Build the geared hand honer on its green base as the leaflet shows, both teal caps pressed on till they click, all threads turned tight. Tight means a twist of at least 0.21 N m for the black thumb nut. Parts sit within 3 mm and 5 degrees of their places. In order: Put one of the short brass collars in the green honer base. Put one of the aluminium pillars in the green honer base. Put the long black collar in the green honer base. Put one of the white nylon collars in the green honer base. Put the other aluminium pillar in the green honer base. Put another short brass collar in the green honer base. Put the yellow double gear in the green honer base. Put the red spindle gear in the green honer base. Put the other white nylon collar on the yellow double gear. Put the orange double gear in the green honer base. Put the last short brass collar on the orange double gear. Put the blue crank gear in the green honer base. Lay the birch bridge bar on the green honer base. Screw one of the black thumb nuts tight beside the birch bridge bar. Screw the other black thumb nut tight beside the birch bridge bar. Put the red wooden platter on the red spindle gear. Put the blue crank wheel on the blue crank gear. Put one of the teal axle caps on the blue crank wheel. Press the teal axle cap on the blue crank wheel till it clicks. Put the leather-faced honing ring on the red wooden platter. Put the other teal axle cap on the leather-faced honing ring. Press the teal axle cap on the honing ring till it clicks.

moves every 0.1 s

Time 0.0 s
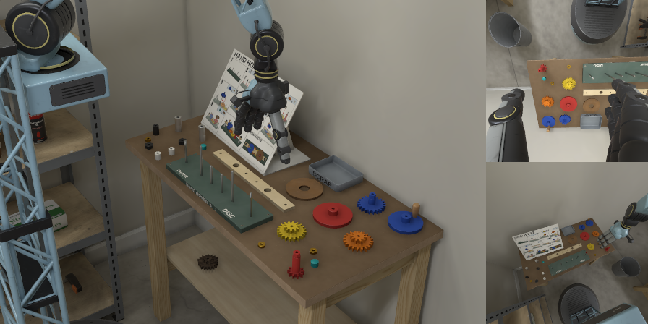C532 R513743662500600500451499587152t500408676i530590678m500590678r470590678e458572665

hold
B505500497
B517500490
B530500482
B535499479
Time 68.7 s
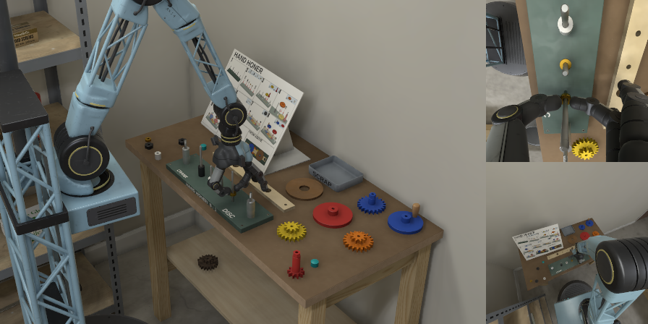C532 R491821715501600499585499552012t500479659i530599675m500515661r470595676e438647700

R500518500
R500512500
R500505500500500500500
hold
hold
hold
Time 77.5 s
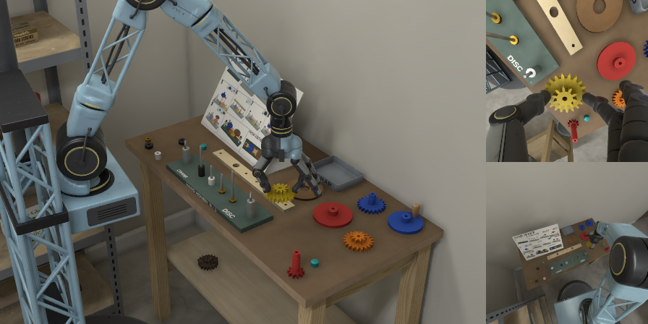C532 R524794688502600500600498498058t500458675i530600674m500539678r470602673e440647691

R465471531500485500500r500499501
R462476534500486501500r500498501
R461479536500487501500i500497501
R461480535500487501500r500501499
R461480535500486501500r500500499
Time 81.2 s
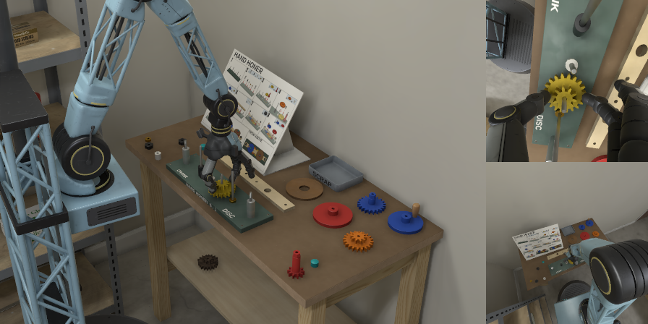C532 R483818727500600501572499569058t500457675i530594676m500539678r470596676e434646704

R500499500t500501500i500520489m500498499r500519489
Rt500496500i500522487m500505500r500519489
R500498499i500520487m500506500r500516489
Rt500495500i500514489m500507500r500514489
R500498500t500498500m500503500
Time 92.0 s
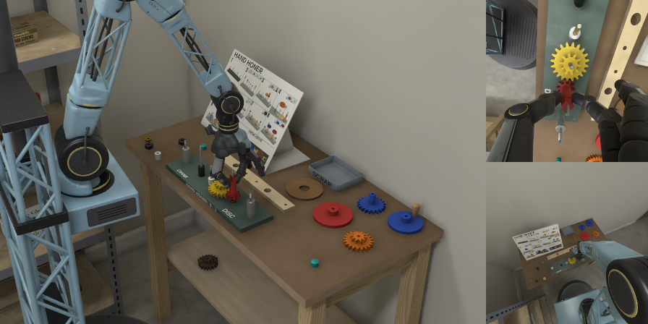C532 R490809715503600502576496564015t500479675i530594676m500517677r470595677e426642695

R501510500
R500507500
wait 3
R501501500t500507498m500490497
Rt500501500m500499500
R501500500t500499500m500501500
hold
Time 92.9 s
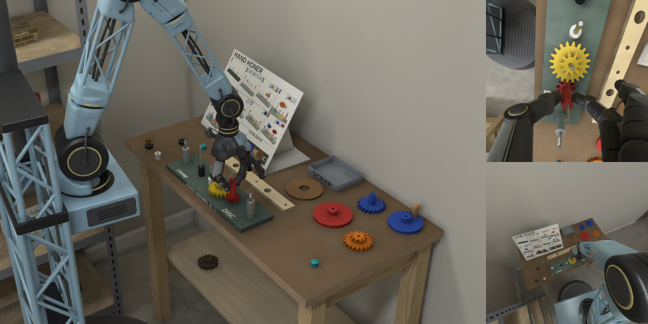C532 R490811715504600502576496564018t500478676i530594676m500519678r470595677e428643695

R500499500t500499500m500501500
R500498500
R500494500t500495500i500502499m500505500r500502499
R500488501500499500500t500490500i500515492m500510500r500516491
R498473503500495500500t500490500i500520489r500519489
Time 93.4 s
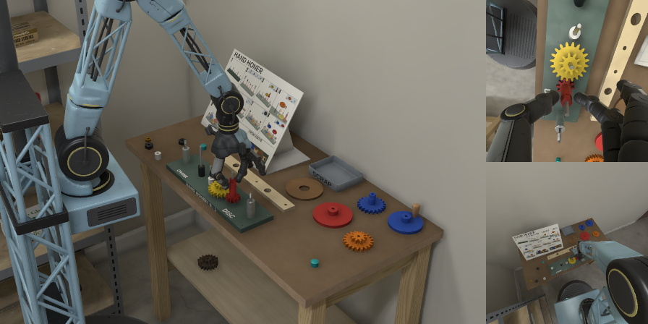C532 R490807715504600502576496565030t500472676i530602673m500525678r470602673e426642695

R493461506500492500500t500494500i500518490r500519488
R484459515500489500500t500498500i500514490r500515489
R476466525500488501500i500512491r500512491
R468480535500488501500t500501500r500509493
R462492541500489501500i500506495
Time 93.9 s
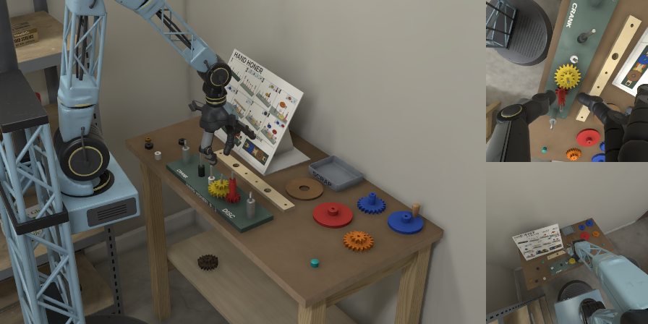C532 R479791727503600503561496579038t500468676i530624658m500530678r470623658e406637690

R459501543500489500500r500502498
R460505544500489500500
R460507544501490501500i500502498
R460507544501490501500
R459507544501490501500
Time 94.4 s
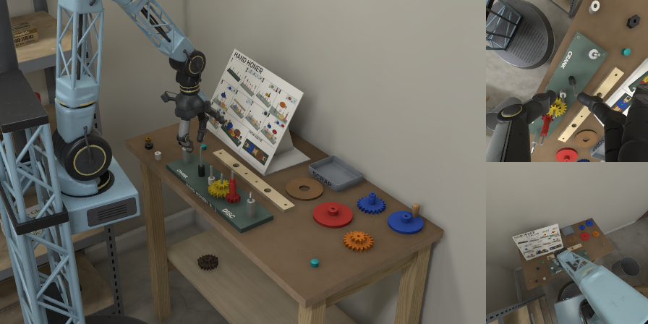C532 R459793749503600503546496589038t500468676i530622659m500530678r470624657e402637693

R459506543501490501500
R460506544501491501500
R460507544501490501500
R460509544501490501500
R461512543501490501500
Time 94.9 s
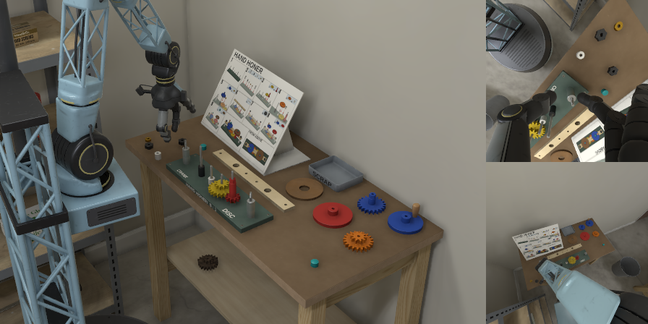C532 R439797772502600504530496595038t500468676i530622659m500530678r470624657e404638701

R464521539501489501500
R468531534501488501500
R478540525501488501500
R487543515501490501500
R494535506501493500500
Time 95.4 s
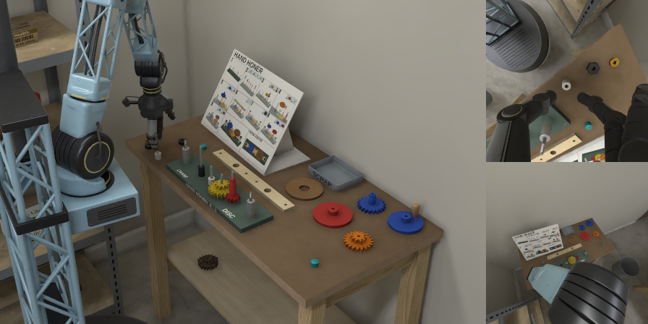C532 R427814785500600504511496599038t500468676i530622659m500530678r470624657e415645721

R498523502501496500500
R500510500
R501503499
hold
hold
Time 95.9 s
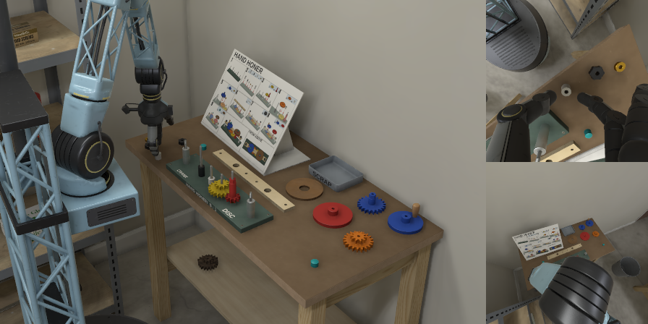C532 R426818785500600505509495600038t500468676i530622659m500530678r470624657e418647727

hold
hold
R500504500
R500508500
R501513500
R501515500
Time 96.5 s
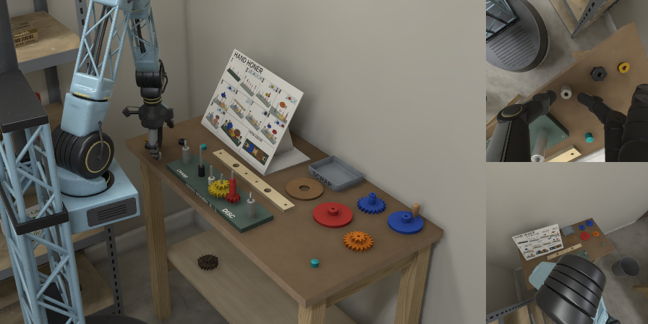C532 R427822785500600505509495600038t500468676i530622659m500530678r470624657e419649729

R500514500
R499510500
R500505500
hold
hold
hold
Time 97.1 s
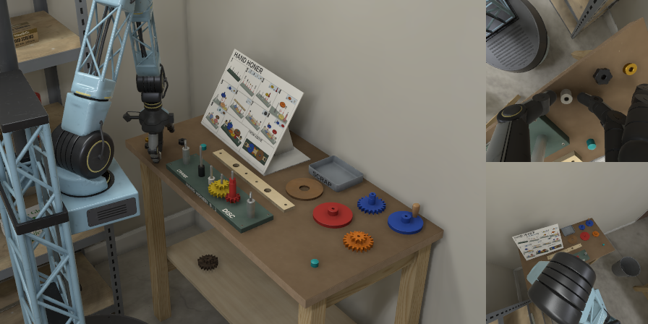C532 R426826785500600505509495600038t500468676i530622659m500530678r470624657e420651734

hold
hold
R500500499
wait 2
R500499500
hold
Rt500502500m500499500
Rt500505500m500495500
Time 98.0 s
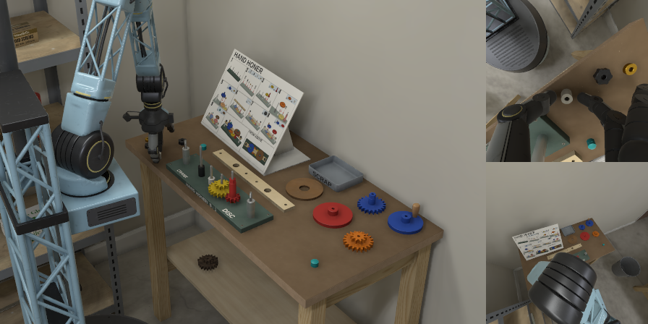C532 R426826785500600505509495600037t500469676i530622659m500529678r470624657e420651734

Rt500509500m500492500
Rt500511500m500489500
Rt500511500m500489500
Rt500503499i500502498m500495499r500499501
Rt500506497i500499501m500490496r500495504
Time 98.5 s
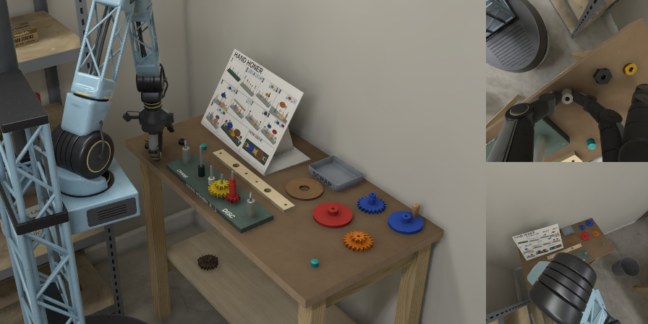C532 R426826785500600505509495600017t500479676i530622660m500519678r470624657e420651734

Rt500510496i500495504m500484493r500493506
R500499500t500511496i500492506r500492506
R500494500t500511496i500491507m500485494r500492506
R500487500501501500500i500492506m500484494r500492506
R500474499501504500500i500492505r500492505
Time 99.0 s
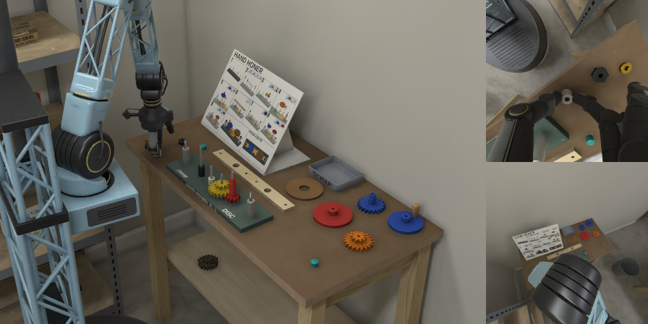C532 R426822785501600506510494599015t500480675i530611668m500518677r470613666e419650731

R501462498500507500500r500492505
R502451497500509500500i500496503r500492505
R506447494500510500500i500494504r500492505
R513450486500512501500i500494503r500492504
R521456478499513501500i500501499r500491504
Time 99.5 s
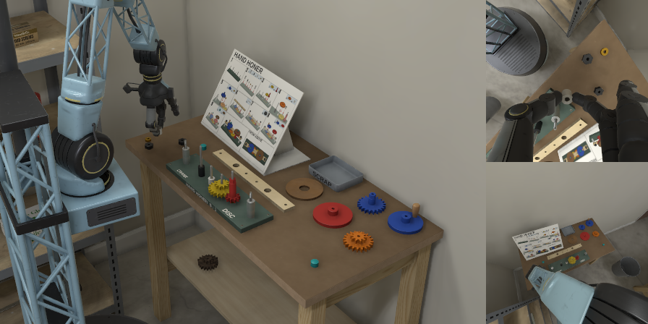C532 R430798781502600506527494596015t500480675i530599676m500518677r470601673e407640709

R529468470499513501500r500493504
R535479464499513500500
R539489460499512500500
R540495459500511500500
R540498459500510500500
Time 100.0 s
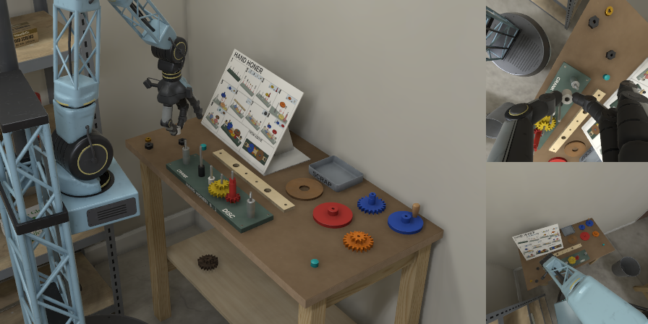C532 R448790762502600506547494588015t500480675i530603673m500518677r470595676e398637695

R540499459499510500500
R540498459499510499500
R540498459499510499500
R540498458499510499500
R540499459499510500500
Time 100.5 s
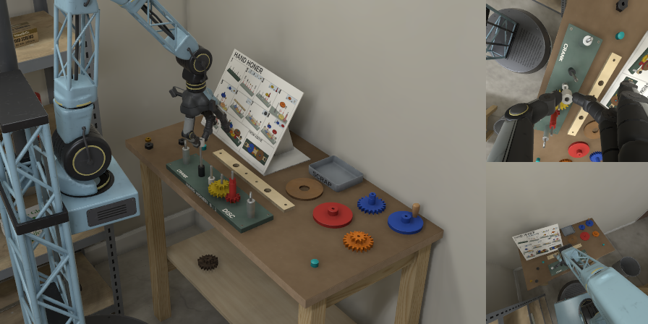C532 R468789741503600505562494579015t500480675i530603673m500518677r470595676e399637691

R538503461499511500500
R535509465499511499500
R527519474499510499500
R517527483499509499500
R509526491499507499500
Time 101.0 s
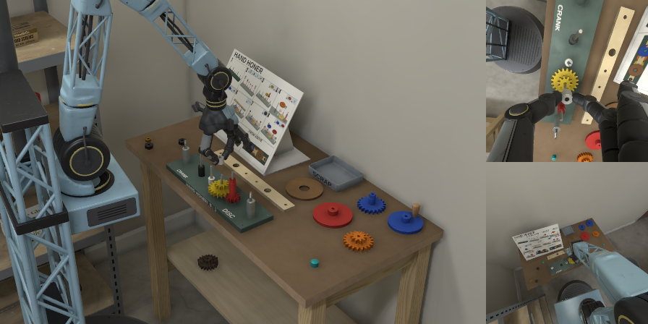C532 R482797727503600504575495566015t500480675i530603673m500518677r470595676e410638693

R503519497499504499500
R500509500
hold
R500500500
hold
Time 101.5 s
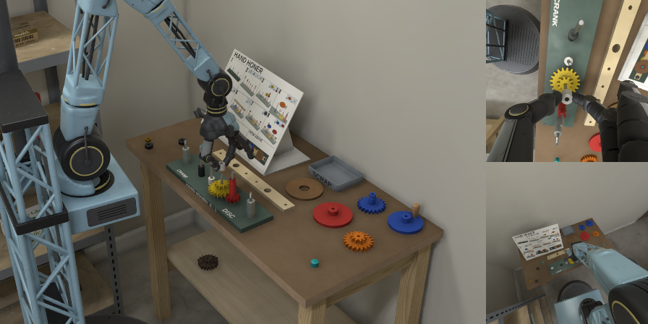C532 R482800727504600503576495565015t500480675i530603673m500518677r470595676e415639695

R500501500
R500505499
R500509499
R500511499
R500510500
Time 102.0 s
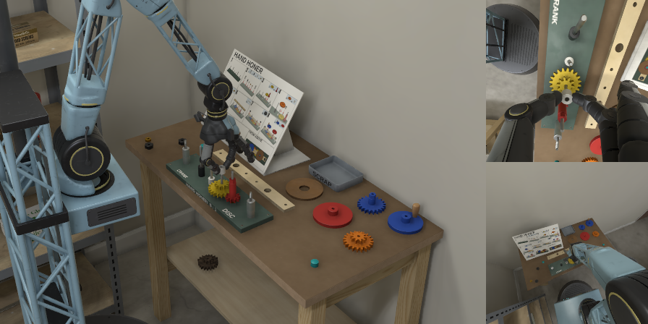C532 R482804727504600503576495565015t500480675i530603673m500518677r470595676e417640696

R500510500
R500511500
R500515500
R500518500
R500516500
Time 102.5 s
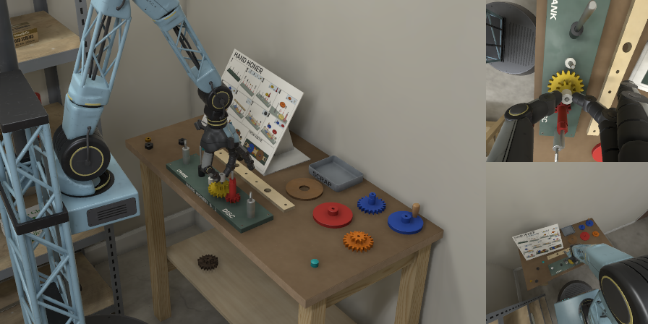C532 R482811727504600503576495565015t500480675i530603673m500518677r470595676e424642699

R500511500
hold
hold
hold
Rt500505498i500503498m500492497
R500499500t500499500i500501500m500499500
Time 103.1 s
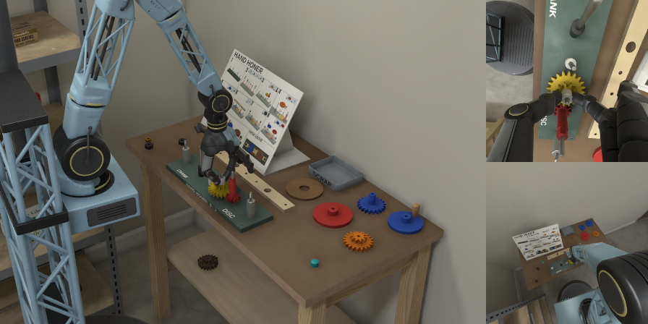C532 R482813727504600503576495565015t500479675i530603674m500518677r470595676e427643700

Rm500501500
R500499500
R500498500t500499500m500501500
R500497500m500501500r500502499
R500494500t500495500i500503498m500505500r500505497
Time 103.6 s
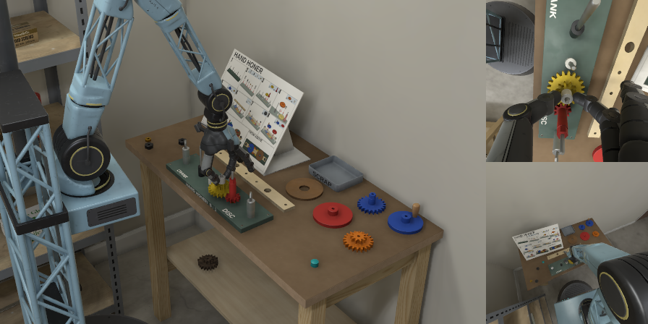C532 R482812727504600503576495565020t500477675i530603673m500520678r470596676e426643699

R500488500t500490500i500512492m500509500r500517491
R501473499500501500500t500488500i500513491m500512500r500519489
R504459497t500487500i500511492m500513500r500517489
R512453493500501501500t500487500i500507494m500513500r500510492
R522457487499502501500t500487500m500512500r500510492
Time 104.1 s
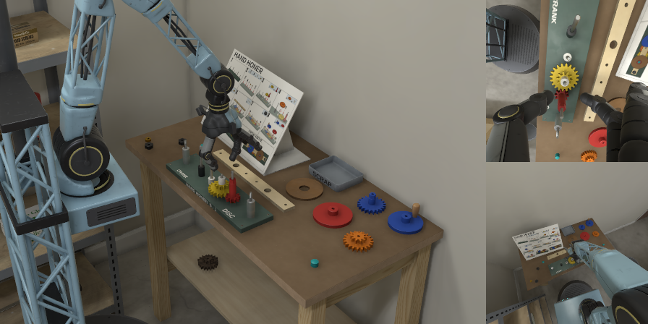C532 R485795725504600503577495564052t500462676i530615665m500537678r470617663e413639693

R535472480499502501500t500490500i500505496m500509500r500508493
R544487474499502501500i500506495
R550503471499502501500
R552511471i500505496r500505496
R551515471500502500500i500505496r500505496
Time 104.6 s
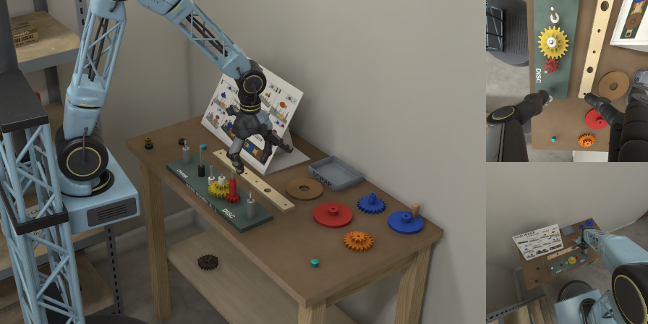C532 R508792711502600502579497561066t500454676i530618663m500544678r470621660e423641692

R551516470i500505496
R551516470499502500500i500505495
R550516471
R550516472i500504496
R550516471500501499500
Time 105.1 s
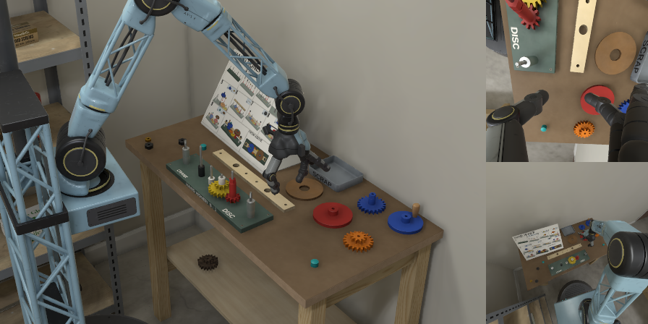C532 R534801696501600502580498560067t500454676i530620661m500544678r470625657e446650691

R551515470500502499500i500505496
R550515471i500505496
R551515471499502499500
R551516471i500501499
R550516471i500501499
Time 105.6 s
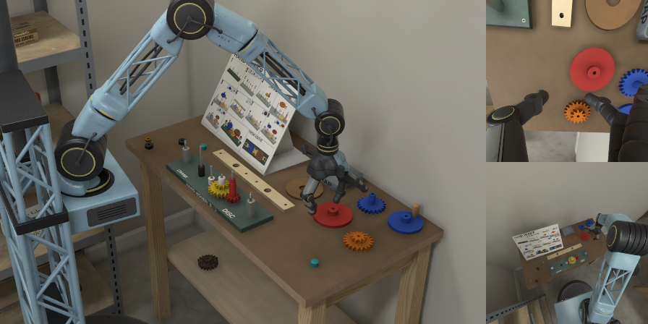C532 R560809681501600501582499557067t500454676i530624658m500544678r470625657e467664686

R549515471500501500500
R547514473500502500500
R542513477
R530509483
R519505490
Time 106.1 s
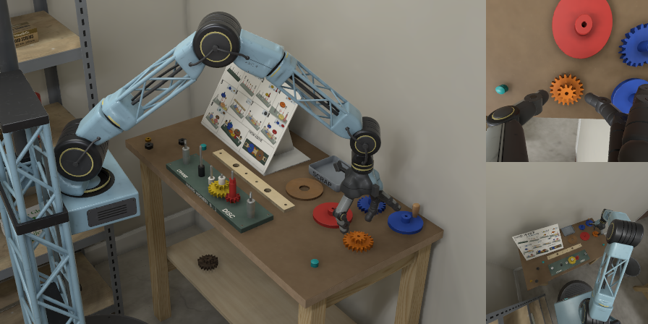C532 R580815669500600502583499556067t500454676i530623658m500544678r470625657e483680680

R508502496
R503500499499501499500
hold
hold
R499506499
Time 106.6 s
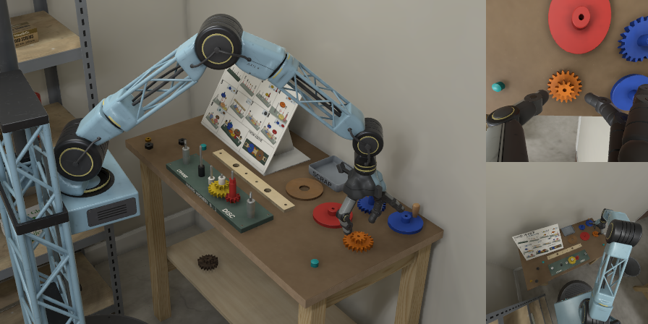C532 R581815668501600501584499555067t500454676i530623658m500544678r470625657e485681680

R499512498
R499518499500501500500
R500520499
R500518500
R500514500e505506503
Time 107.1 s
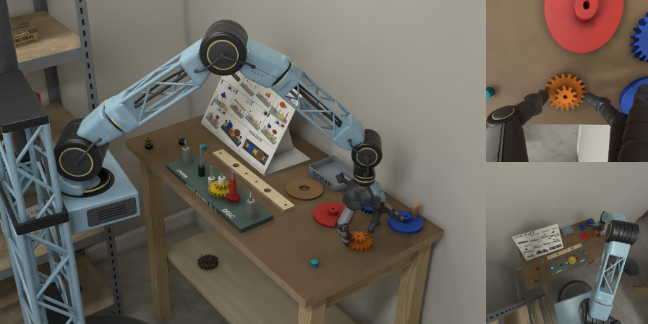C532 R581824667501600501584499554067t500454676i530623658m500544678r470625657e487685679

R499508500e502503503
Re500501502
hold
hold
Rt500501500i500501499m500499500
Rt500505500m500495500
